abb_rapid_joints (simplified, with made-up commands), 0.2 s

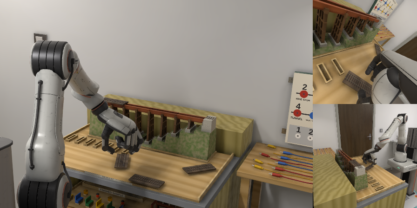R joints -23 12 110 -63 73 88, 586 86 911, 1 1 -100, 46 -89 0, 32, tips 22 29 161, 22 104 162, 9 62 105, -14 57 94, -30 55 85. Torso joints 428. Base. Camera -714 -717 1597, 85 43 -30, 46 -89 3
MoveAbsJ [-23.4,12.1,109.7,-62.9,73.2,87.6], v10, fine, tool0;
g_MoveTo 32.4;
Set_thumb [21.7,29.1,160.6];
Set_index [22.4,104.0,161.8];
Set_middle [8.8,61.7,105.5];
Set_ring [-14.1,57.0,94.0];
Set_little [-30.4,55.3,84.5];
Set_torso [428.0];
Set_base [0.0,0.0,0.0];

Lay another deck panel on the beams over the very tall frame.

MoveAbsJ [-23.4,13.4,110.1,-62.9,72.5,89.1], v80, fine, tool0;
g_MoveTo 32.9;
Set_thumb [21.6,29.0,160.6];
Set_index [22.4,103.9,161.9];
Set_middle [8.8,61.9,104.9];
Set_ring [-14.2,56.7,93.6];
Set_little [-29.9,55.4,84.2];
Set_base [0.0,-0.1,0.0];
